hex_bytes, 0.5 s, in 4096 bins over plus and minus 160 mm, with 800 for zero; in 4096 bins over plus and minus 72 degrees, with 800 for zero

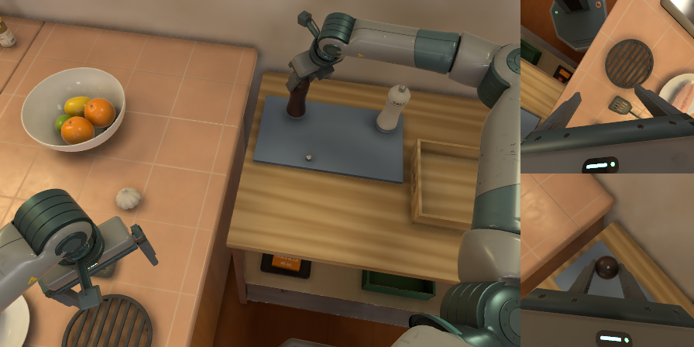R 115 827 749, -20 92 34, 86 0 51, 53. L -251 730 190, 0 100 0, -83 0 -56, 128. Base. Camera 988, 1 87 49, 100 -1 0

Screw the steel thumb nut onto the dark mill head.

8108017D28008008006F6800800800800800800000800800800
